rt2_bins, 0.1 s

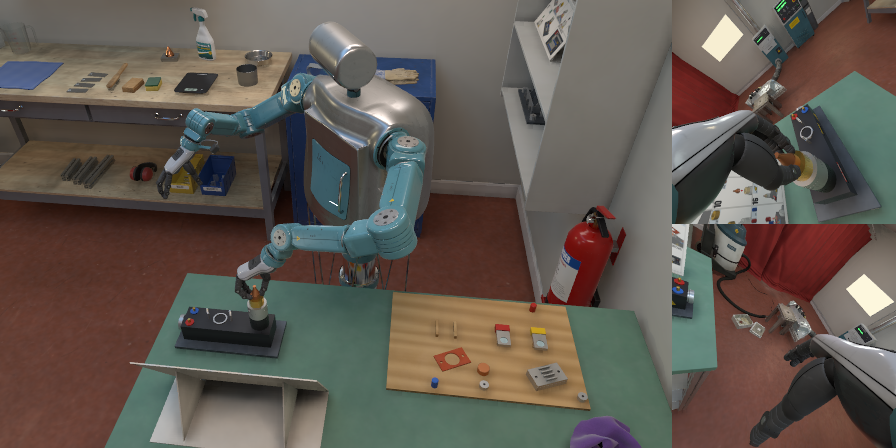R 472 -315 249, 0 0 -100, 100 0 0, 96, tips 15 -12 123, 21 106 124, 4 106 125. L 475 174 195, -1 1 -100, -89 45 1, 15, tips 17 -31 124, 24 -61 125, 6 -61 125. Base. Camera 866 1157 1283, -43 -64 -64, -83 56 -1

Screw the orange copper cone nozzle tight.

0 128 128 128 128 128 128 0 128 128 128 128 128 128 128 128 128 128 128 128 128 129 107 255 128 128 128 128 128 128 128 128 128 128 128 128
